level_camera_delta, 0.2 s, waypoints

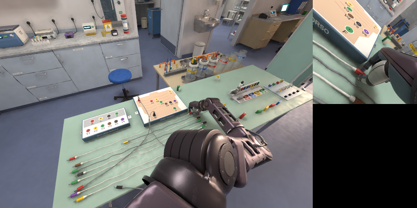R 234 615 483, 0 100 0, -41 0 91, 0, tips 12 30 105, 14 49 105, 5 37 59, -8 34 53, -17 33 48. Base. Head -56 48. Camera 1482, 0 74 67, 100 0 0

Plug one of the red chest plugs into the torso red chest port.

R500476500500500500499t502511497i501491497m500500498r499500498l500500499 B500500500
